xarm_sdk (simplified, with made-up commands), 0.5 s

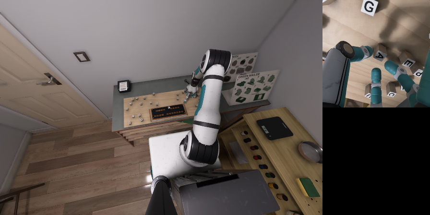R 594 -220 881, 0 0 -100, -45 -89 0, 29, tips 0 -23 147, 113 -36 129, 13 18 146, -13 19 147, -113 -37 129. Base. Head -10 60. Camera 9 174 1748, 49 -9 -87, -17 -98 0
arm.set_servo_cartesian([594.2, -220.2, 880.6, 180.0, 0.2, -26.9])
arm.set_gripper_position(158)
arm.move_thumb(0.0, -22.6, 146.8)
arm.move_index(112.6, -36.4, 129.3)
arm.move_middle(13.2, 18.3, 146.1)
arm.move_ring(-13.5, 18.7, 146.8)
arm.move_little(-112.7, -36.6, 129.2)
base.move(0.0, 0.0, 0.0)
head.move(-10.0, 59.9)

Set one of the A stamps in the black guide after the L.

arm.set_servo_cartesian([594.4, -223.1, 859.3, 180.0, 0.2, -26.9])
arm.set_gripper_position(126)
arm.move_thumb(0.0, -18.6, 146.7)
arm.move_index(112.8, -36.3, 128.6)
arm.move_middle(11.1, 15.6, 146.9)
arm.move_ring(-10.8, 15.4, 146.8)
arm.move_little(-112.7, -36.6, 128.2)
head.move(-10.1, 60.0)
